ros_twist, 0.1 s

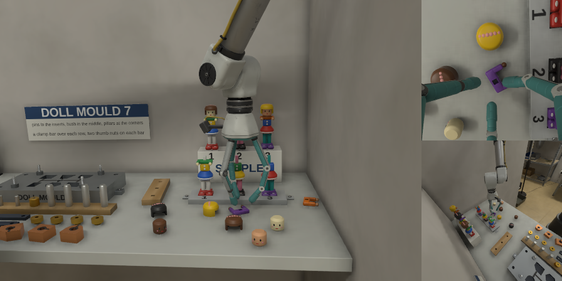R 219 -564 44, 0 0 -100, 60 -80 0, 35, tips 0 -24 200, 21 12 200, -21 12 200. Base. Camera -541 -339 344, 96 -20 -20, -21 -98 -3

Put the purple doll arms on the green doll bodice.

twist: {linear: {x: 0.000, y: 0.000, z: 0.000}, angular: {x: 0.00, y: 0.00, z: 0.00}}
gripper: {position: 0.036}
thumb: {thumb_x: 0.000, thumb_y: 0.000, thumb_z: 0.000}
index: {index_x: 0.000, index_y: 0.000, index_z: 0.000}
middle: {middle_x: 0.000, middle_y: 0.000, middle_z: 0.000}
cmd_vel: {linear: {x: 0.000, y: 0.000}, angular: {z: 0.00}}
